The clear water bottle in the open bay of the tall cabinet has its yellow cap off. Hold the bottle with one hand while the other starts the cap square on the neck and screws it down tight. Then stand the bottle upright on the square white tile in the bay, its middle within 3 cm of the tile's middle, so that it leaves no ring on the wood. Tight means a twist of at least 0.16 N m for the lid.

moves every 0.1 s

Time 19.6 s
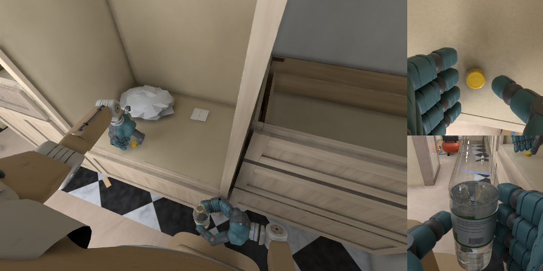C551 R504688293406519529530501595055t500457679i543537684m514537684r486537684l457537684e551624212 L406687389501599510600500492044t500537680i543467684m514467684r486467684l457467684e408597301

L502503500497500501500
L501502499498500501500
L501501499498500500500
L500500499498500500500
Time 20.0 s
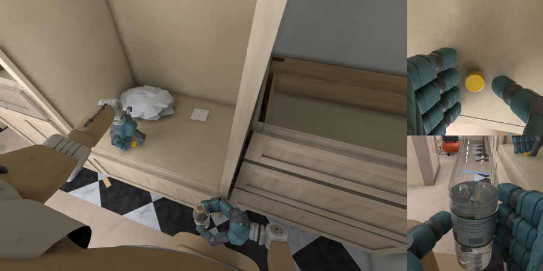C551 R504688293406519529530501595055t500457679i543537684m514537684r486537684l457537684e551624212 L406689389501600506600499492044t500537680i543467684m514467684r486467684l457467684e412595306

L500500499498500501500
L500500499
L501500499499500500500
L501501498499500500500
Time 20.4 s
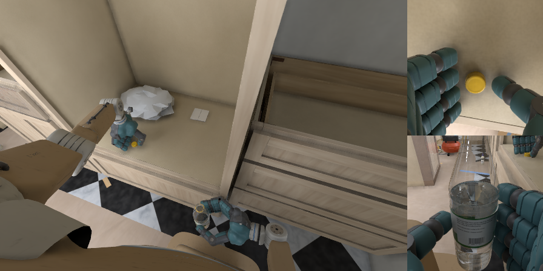C551 R504688293406519529530501595055t500457679i543537684m514537684r486537684l457537684e551624212 L406689389500600504600500492044t500537680i543467684m514467684r486467684l457467684e415594309

L501497498
Rt500519497i500489497m500489497r500489497l500489497 L501496498501500500500
R500498499 L500497498
hold
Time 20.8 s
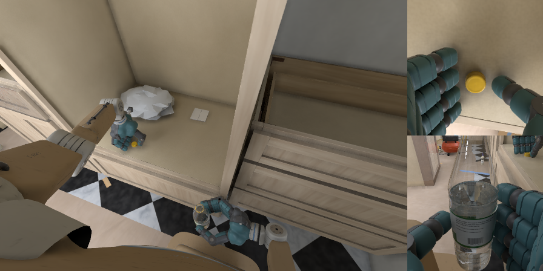C551 R504689293406519529530501595055t500456680i543536683m514536683r486536683l457536683e551624212 L406689389500600504600500492044t500537680i543467684m514467684r486467684l457467684e415594309

hold
hold
Rt500521496i500492498m500492498r500491498l500491498 Lt500495500i500506500m500506500r500506500l500506500
Lt500489500i500512500m500512500r500512500l500512500
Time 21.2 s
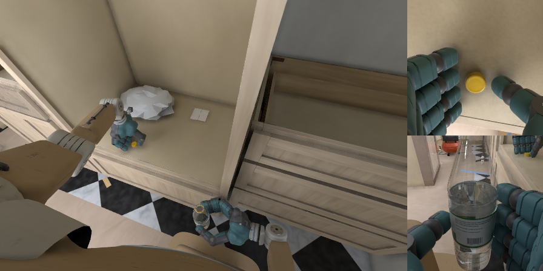C551 R504689293406519529530501595055t500455680i543536683m514536683r486536683l457536683e551624212 L406689389500600504600500492040t500535680i543469684m514469684r486469684l457469684e414594308

Lt500488500i500512500m500512500r500512500l500512500
Lt500489500i500512500m500512500r500512500l500512500
Lt500489500i500506500m500506500r500506500l500506500
Lt500499500i500501500m500501500r500501500l500501500
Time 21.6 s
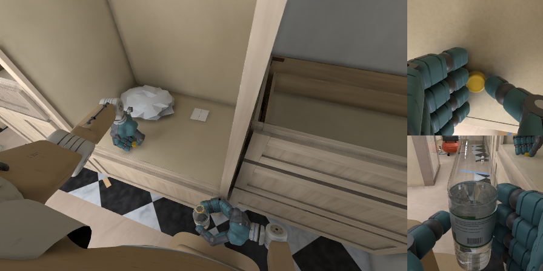C551 R504689293406519529530501595055t500455680i543536683m514536683r486536683l457536683e551624212 L406689389500600504600500492021t500527681i543480684m514480684r486480684l457480684e414594309

Lt500498499i500500499m500500499r500500499l500500499
Lt500496498i500502499m500502499r500502499l500502499
Lt500495498
Lt500494498i500504499m500504499r500504499l500504499
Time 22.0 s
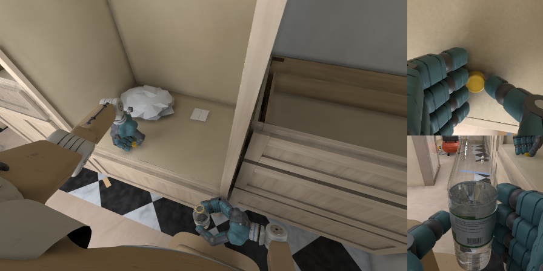C551 R504689293406519529530501595055t500455680i543536683m514536683r486536683l457536683e551624212 L406689389500600504600500492021t500527680i543480684m514480684r486480684l457480684e414594308

hold
Lm500503499r500503499l500503499
hold
R501496500 L501495499
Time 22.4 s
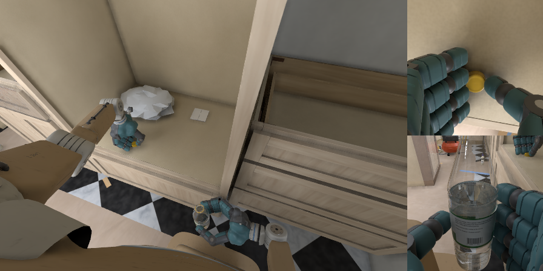C551 R504689293406519529530501595055t500455680i543536683m514536683r486536683l457536683e551624212 L406689389500600504600500492020t500526680i543480684m514480684r486480684l457480684e414594308

R501491500e501493503 L501490499e507488508
R500483500e501484503 L501482499e508478509
R500476500e500479503 L501474499e507473507
R501471499e498478499 L501471497500500500500e504474505
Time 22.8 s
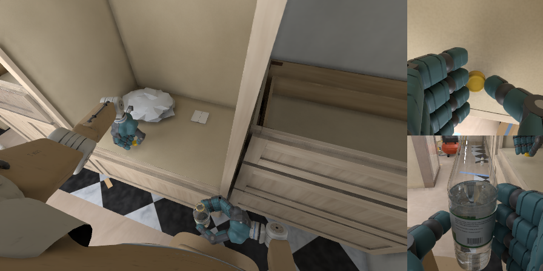C551 R505688294406519529530501595055t500455680i543536683m514536683r486536683l457536683e551625212 L406688391500600504600500492020t500526680i543480684m514480684r486480684l457480684e415594310

R501471499e498479499 L500471497e503475504
R500475499e500479501 L500475498e505475506
R500479498e501480504 L501478498e508474508
R500479499e502479504 L501478499e508474508
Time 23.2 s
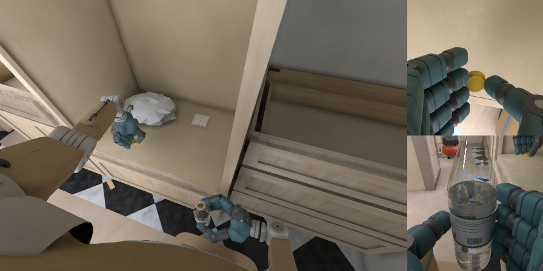C551 R505687295406519529530501595055t500455680i543536683m514536683r486536683l457536683e551625213 L407688392501600504600500492020t500526680i543480684m514480684r486480684l457480684e416594311

R501477499e501479503 L501476498e506475507
R500478499e501479503 L501477497e506475507
R500479498e502479504 L500479497e508474508
R500483499e504479507 L500483497e511472511
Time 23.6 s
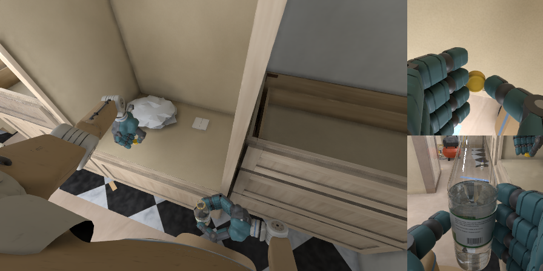C551 R505687296406519529530501595055t500455680i543536683m514536683r486536683l457536683e551625214 L407688392501600504600500492020t500526680i543480684m514480684r486480684l457480684e417593312

R501490499e504486507 L501489497e510480511
L501495498e507491508
hold
hold
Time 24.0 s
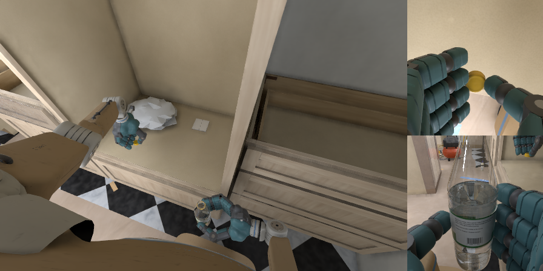C551 R506689296406519529530501595055t500455680i543536683m514536683r486536683l457536683e553624215 L407690392501600504600500492020t500526680i543480684m514480684r486480684l457480684e418591313

hold
L502496496500499500500
L512497491499498499500
L524498484497496497500
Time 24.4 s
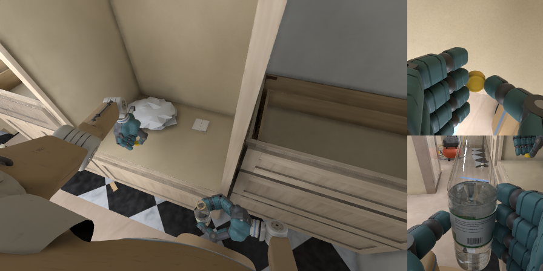C551 R506689296406519529530501595055t500455680i543536683m514536683r486536683l457536683e552624215 L410690391502600503600498494020t500526680i543480684m514480684r486480684l457480684e418593312

L536499475495494495500
R501499499 L543498467494493494500
R502507498498500497500 L545496460494492495500
R504515497496500495500 L545493457493492495500
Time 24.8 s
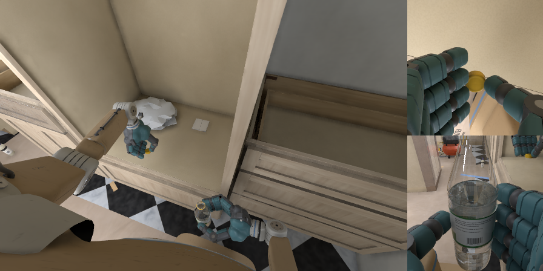C551 R506692296407522529530502595055t500455680i543536683m514536683r486536683l457536683e553624215 L428689376508600495599492506020t500526680i543480684m514480684r486480684l457480684e416602300

R506520496495500494500 L543491454492492495500
R507523497494500493500 L541489452491492495500
R506524496494500492500 L539489450491491496500
R506523497495500492500 L539489450492492496500
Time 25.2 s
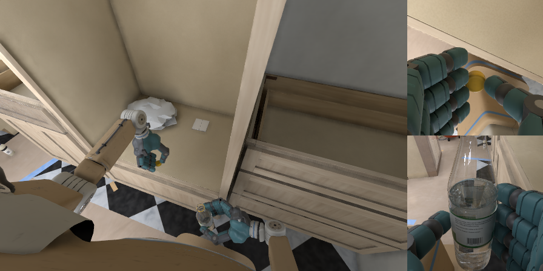C551 R508703295410534526530508595055t500455680i543536683m514536683r486536683l457536683e555624218 L446685356515598486597488520020t500526680i543480684m514480684r486480684l457480684e416610286

R506523496495500492500 L539492450492492497500
R506523496494500493500 L540495451492491497500
R506523497494501493500 L543497453492490497500
R506523497494501492500 L544497454492489497500
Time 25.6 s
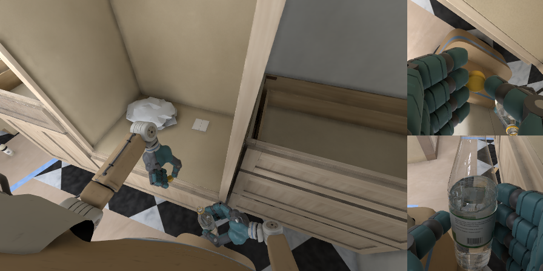C551 R511714294414545523532513594055t500455680i543536683m514536683r486536683l457536683e557623223 L464684335521595479593487535020t500526680i543480684m514480684r486480684l457480684e422618272

R505520497495500493500 L544494454492487498500
R504516498496500494500 L543490455493486498500
R503508499 L542486456493485498500
R501501498 L540484457492484498500
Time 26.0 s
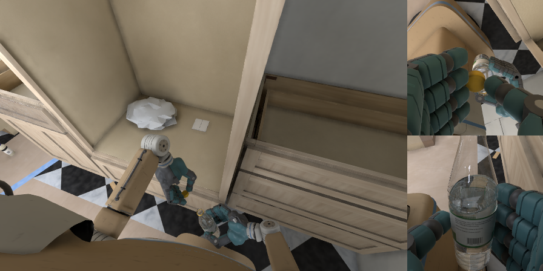C551 R512721293417552521533515593055t500455680i543536683m514536683r486536683l457536683e558623228 L482680316528593475582490556020t500526680i543480684m514480684r486480684l457480684e435623256

L534490463492484498500
L527499471493486499500
L519509481495490500500
L511514490498495501500
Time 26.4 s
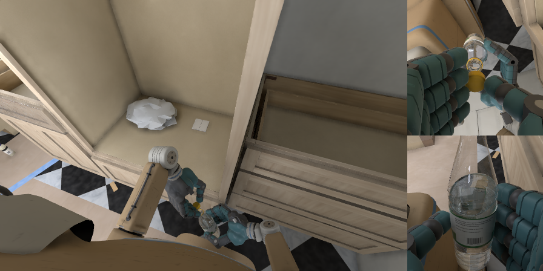C551 R512721293417552521533515593055t500455680i543536683m514536683r486536683l457536683e558623228 L493681305534590473571495571020t500526680i543480684m514480684r486480684l457480684e447624244

L505509495499498501500
L501502498
hold
hold
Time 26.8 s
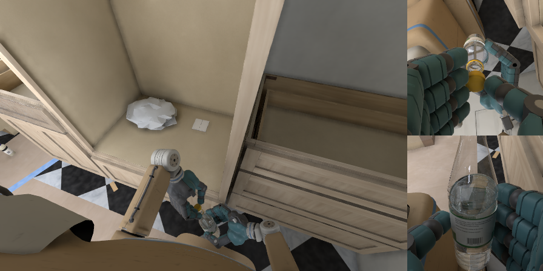C551 R512721293417552521533515593055t500455680i543536683m514536683r486536683l457536683e558623228 L494683305533590473570496571020t500526680i543480684m514480684r486480684l457480684e448624242

hold
hold
L500500499
L500502499
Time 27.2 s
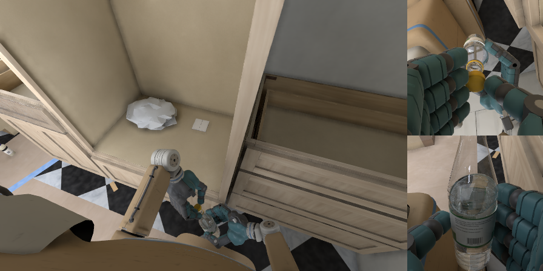C551 R512721293417552521533515593055t500455680i543536683m514536683r486536683l457536683e558623228 L494683305533590473570496571020t500526680i543480684m514480684r486480684l457480684e448624243

L499503499
L499503499
L500504499
L501504498
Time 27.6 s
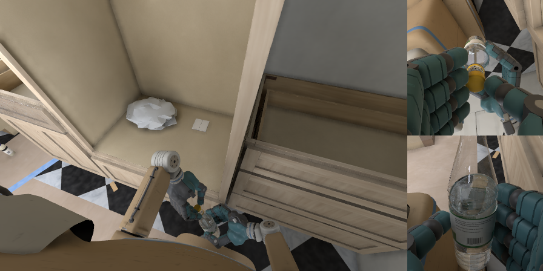C551 R512721293417552521533515593055t500455680i543536683m514536683r486536683l457536683e558623228 L494686305533590473570496571020t500526680i543480684m514480684r486480684l457480684e448624243

L502503497
L501502498
L501501499
L501501499
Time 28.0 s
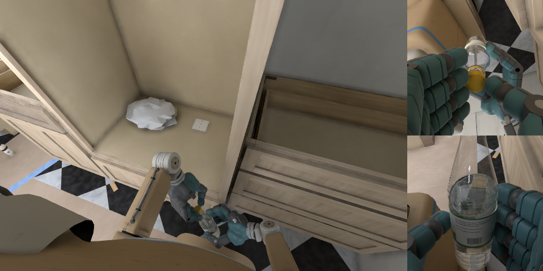C551 R512721293417552521533515593055t500455680i543536683m514536683r486536683l457536683e558623228 L494687304533590473570496571020t500526680i543480684m514480684r486480684l457480684e449624242

L502501498
L501501498
L501501498
L501501498
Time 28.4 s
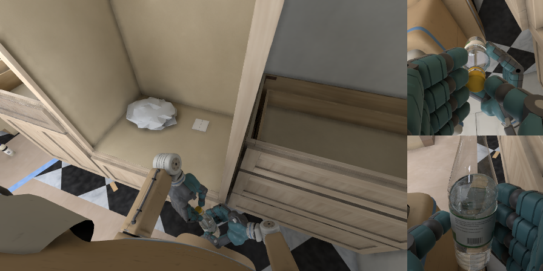C551 R512721293417552521533515593055t500455680i543536683m514536683r486536683l457536683e558623228 L495688304533590473570496571020t500526680i543480684m514480684r486480684l457480684e449624242

L501501498
L501501498
L501501499
L501501499
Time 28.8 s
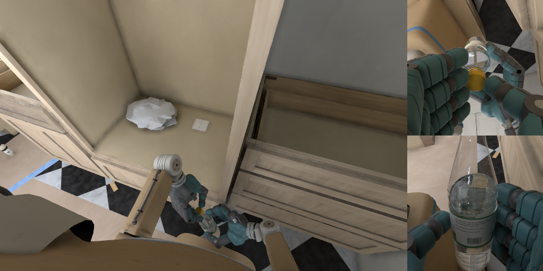C551 R512721293417552521533515593055t500455680i543536683m514536683r486536683l457536683e558623228 L495689303533590473570496571018t500525680i543481683m514481683r486481683l457481683e450624241

L501501499
R500497500 L501502498r500501500
L501502498
R500497499 L500498499
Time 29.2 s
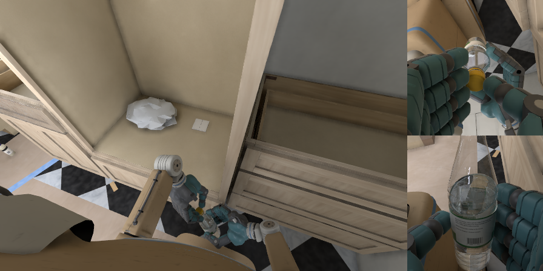C551 R512721293417553521533515593055t500455680i543536683m514536683r486536683l457536683e558623228 L495690303533590473570495571018t500525680i543481683m514481683r486481683l457481683e450624241

hold
R500497499500500500500
hold
hold
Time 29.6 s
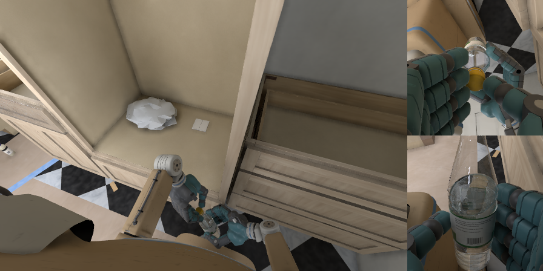C551 R512721293417553521533515593055t500455680i543536683m514536683r486536683l457536683e558623228 L495690303533590473570496571018t500525680i543481683m514481683r486481683l457481683e450624241

hold
L500499499t500498500i500501500m500501500l500501500
Lt500499500i500501500m500501500r500501500l500501500
Lt500501500i500499500m500499500r500499500l500499500
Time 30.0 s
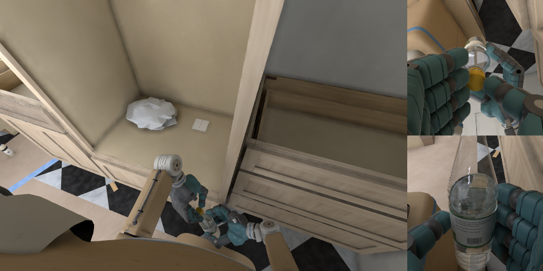C551 R512721293417553521533515593055t500455680i543536683m514536683r486536683l457536683e558623228 L495689303533590473570496571018t500525680i543481683m514481683r486481683l457481683e450624241

Lt500502500i500498500m500498500r500498500l500498500
Lt500503500i500497500m500497500r500497500l500497500
Lt500503500i500496500m500496500r500496500l500496500
Lt500507500i500492500m500492500r500491500l500492500
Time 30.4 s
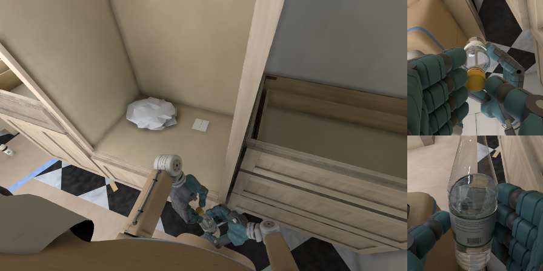C551 R512721293417552521533515593055t500455680i543536683m514536683r486536683l457536683e558623228 L495690303533590473570496571024t500528680i543478683m514478683r486478683l457478683e450624241

Lt500508500r500493500
Lt500506500
Lt500501500
L501500499
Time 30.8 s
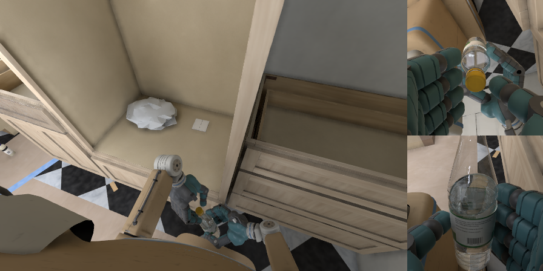C551 R512721293417552521533515593055t500455680i543536683m514536683r486536683l457536683e558623228 L495690303533590473570496571035t500533680i543472684m514472684r486472684l457472684e450624241

L502503498
L502503498
L501501498
hold
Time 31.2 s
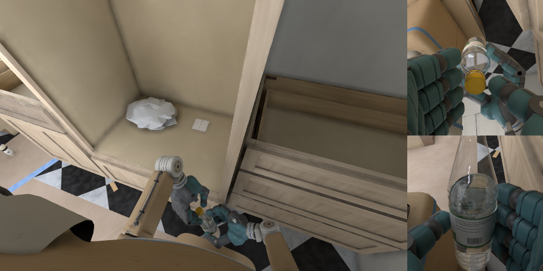C551 R512721293417552521533515593055t500455680i543536683m514536683r486536683l457536683e558623228 L496691303533590473570496571034t500532680i543472684m514472684r486472684l457472684e450624241

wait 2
Lt500496500i500505500m500505500r500505500l500505500
Lt500490500i500511500m500511500r500511500l500511500
Lt500489500i500512500m500512500r500512500l500512500
Lt500496501i500505500m500505500r500505500l500505500
